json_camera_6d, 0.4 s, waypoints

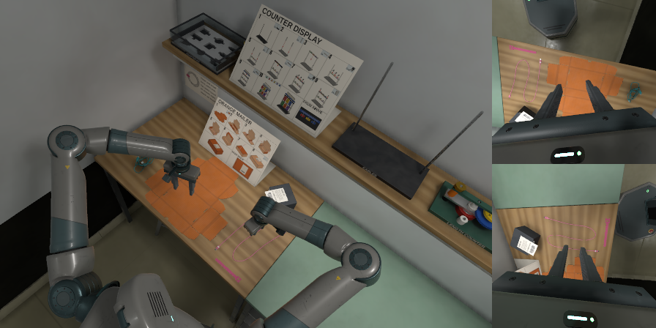R 46 262 1314, -7 43 90, -78 54 -32, 30. L -254 102 1329, -10 57 82, -93 -34 12, 60. Base. Camera 2308, 11 -56 -82
{"right": {"position": [0.046, 0.262, 1.314], "rotation": [0.627, 0.720, -0.298, -0.776, 0.544, -0.320], "gripper": 0.030}, "left": {"position": [-0.254, 0.102, 1.329], "rotation": [-0.346, 0.751, -0.563, -0.932, -0.342, 0.118], "gripper": 0.060}, "base": [0.000, 0.000, 0.000]}

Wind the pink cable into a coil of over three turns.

{"right": {"position": [0.048, 0.263, 1.314], "rotation": [0.627, 0.720, -0.298, -0.776, 0.544, -0.320], "gripper": 0.030}, "left": {"position": [-0.252, 0.102, 1.329], "rotation": [-0.346, 0.750, -0.563, -0.933, -0.340, 0.119], "gripper": 0.060}, "base": [-0.032, -0.111, -0.177]}
